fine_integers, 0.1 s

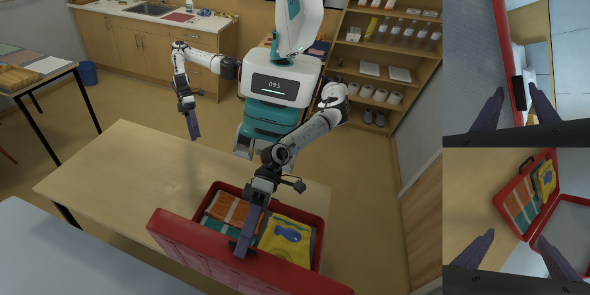R 387 -268 268, 54 51 -67, 49 46 74, 90. L 860 89 410, 92 -3 -38, 38 -1 92, 51. Base. Camera 1106 120 968, -68 -25 -69, -37 93 3
38713,-26782,26811,10362,23907,10645,8968,86044,8950,41035,15135,14599,9782,5137,0,0,0

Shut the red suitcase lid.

38713,-26781,26811,10362,23907,10644,8968,86044,8949,41034,15127,14598,9793,4537,0,0,0
